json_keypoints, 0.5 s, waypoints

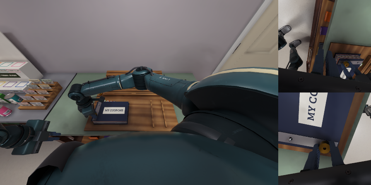R 482 14 82, 0 -1 -100, -98 19 0, 24. L 421 186 152, 17 -23 -96, 79 -56 27, 7. Base. Head -35 49. Camera 93 -45 609, 54 -38 -75, -58 -81 0
{"right": {"points": [482.3, 15.6, 201.6, 503.5, 10.4, 81.6, 460.7, 18.5, 81.6]}, "left": {"points": [401.1, 213.1, 267.6, 431.6, 178.1, 156.1, 410.3, 193.1, 148.8]}, "base": [0.0, 0.0, 0.000], "head": [-0.619, 0.852]}

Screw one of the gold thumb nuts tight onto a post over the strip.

{"right": {"points": [482.4, 15.1, 201.7, 505.9, 31.6, 81.5, 458.4, -2.6, 81.8]}, "left": {"points": [401.1, 213.1, 267.6, 432.2, 177.7, 156.3, 409.7, 193.6, 148.7]}}
